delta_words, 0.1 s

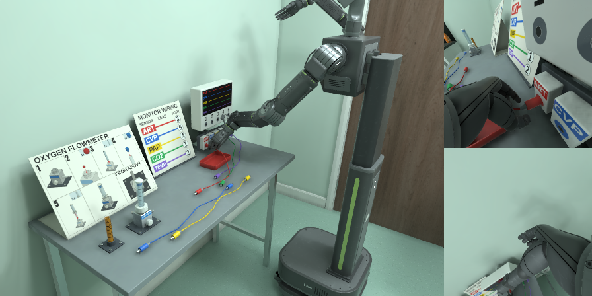R 328 25 1949, -78 34 -53, -40 40 83, 81, tips 13 -10 103, 18 89 104, 3 90 105, -11 90 102, -24 88 86. L -43 690 1591, -36 88 30, 59 -3 80, 17, tips 14 -19 104, 13 -59 105, 5 -38 61, -8 -34 55, -19 -34 48. Base. Camera 736, 1 40 92, 100 -1 0

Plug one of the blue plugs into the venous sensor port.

R left 1 L right 13 up 18 near 13 cw 5 close 2t500499500i500500500m500500500r500500501l500500500 B500500500
